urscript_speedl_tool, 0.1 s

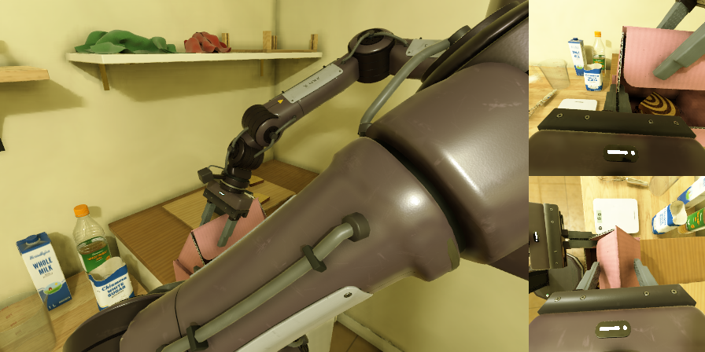R -122 403 555, -38 90 -20, -73 -16 67, 61. L -143 460 491, -70 22 68, 70 2 71, 2. Base. Camera 1472, 0 41 91, 100 0 0

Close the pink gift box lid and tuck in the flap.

speedl(in_tool([-0.001, 0.006, 0.003, -0.03, -0.01, -0.03]), a=5) # right
rq_move(148) # right
speedl(in_tool([0.000, 0.000, 0.000, 0.00, 0.00, 0.00]), a=5) # left
rq_move(254) # left
set_base([0.000, 0.000, 0.00])
